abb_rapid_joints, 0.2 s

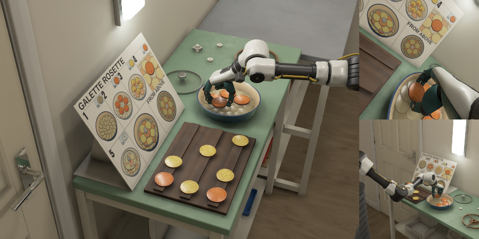R joints 10 46 79 32 -58 23, 465 -580 58, -1 0 -100, 89 -45 -1, 47, tips 15 15 125, 23 78 125, 6 77 125, -10 43 56, -22 42 51. Torso joints 430. Base. Camera 694 721 1033, -6 -78 -63, -100 7 0
MoveAbsJ [9.7,46.3,79.4,31.7,-58.0,22.8], vmax, fine, tool0;
g_MoveTo 47.1;
Set_thumb [14.7,15.5,124.5];
Set_index [23.3,77.7,125.0];
Set_middle [5.9,77.5,125.1];
Set_ring [-9.7,43.5,55.6];
Set_little [-21.9,42.1,50.7];
Set_torso [430.1];
Set_base [0.0,0.0,0.0];

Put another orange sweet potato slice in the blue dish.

MoveAbsJ [10.1,44.7,76.1,30.8,-55.2,21.1], vmax, fine, tool0;
g_MoveTo 32.4;
Set_thumb [14.8,25.0,123.5];
Set_index [22.9,72.3,124.3];
Set_middle [6.6,72.7,124.1];
Set_ring [-9.9,42.9,55.7];
Set_little [-21.5,41.6,51.6];
Set_base [-0.1,-0.1,0.0];
